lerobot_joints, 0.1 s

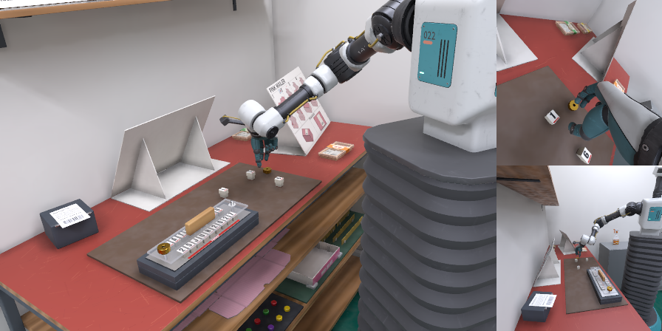R joints -30 65 96 36 -91 140, 196 -629 75, 0 0 -100, -61 -80 0, 40, tips 15 19 124, 24 75 125, 6 74 125, -10 41 66, -22 40 59. Torso joints 444. Base. Camera 641 618 637, -28 -87 -40, -94 33 -7
{"j1.pos": -29.6, "j2.pos": 64.7, "j3.pos": 96.1, "j4.pos": 35.8, "j5.pos": -90.6, "j6.pos": 139.7, "grip.pos": 42, "thumb_x.pos": 15.1, "thumb_y.pos": 19.0, "thumb_z.pos": 124.2, "index_x.pos": 24.0, "index_y.pos": 74.8, "index_z.pos": 125.1, "middle_x.pos": 6.4, "middle_y.pos": 74.2, "middle_z.pos": 124.7, "ring_x.pos": -9.8, "ring_y.pos": 40.7, "ring_z.pos": 65.9, "little_x.pos": -21.7, "little_y.pos": 39.6, "little_z.pos": 59.3, "t1.pos": 443.8, "forward.pos": 0.0, "left.pos": 0.0, "turn_left.pos": 0.0}

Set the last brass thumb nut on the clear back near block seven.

{"j1.pos": -34.2, "j2.pos": 67.8, "j3.pos": 93.1, "j4.pos": 39.8, "j5.pos": -85.0, "j6.pos": 142.1, "grip.pos": 42, "thumb_x.pos": 14.8, "thumb_y.pos": 19.4, "thumb_z.pos": 124.2, "index_x.pos": 24.0, "index_y.pos": 74.9, "index_z.pos": 125.1, "middle_x.pos": 6.3, "middle_y.pos": 73.9, "middle_z.pos": 124.6, "ring_x.pos": -9.9, "ring_y.pos": 40.6, "ring_z.pos": 65.7, "little_x.pos": -21.3, "little_y.pos": 39.6, "little_z.pos": 58.7, "t1.pos": 443.7, "forward.pos": 0.0, "left.pos": 0.1, "turn_left.pos": 0.0}
